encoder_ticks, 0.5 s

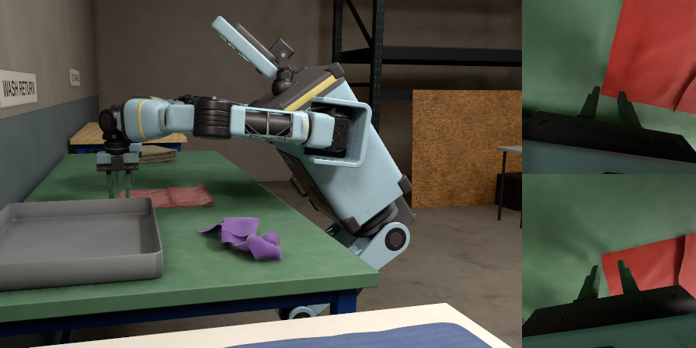R joints 131 18 -98 65 98 -87 -44, 640 -124 39, 0 0 -100, -100 0 0, 32. L joints 132 14 -100 60 -79 86 -45, 649 108 38, -1 -2 -100, -100 0 1, 32. Torso joints 287. Base. Camera 581 1567 339, -22 -96 -17, -97 22 1
3542,2254,935,2791,3165,1053,1553,32,3549,2212,912,2731,1150,3030,1530,32,287,0,0,2048

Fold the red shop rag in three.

3526,2250,933,2786,3155,1066,1553,32,3536,2206,906,2723,1141,3020,1528,32,287,0,0,2048
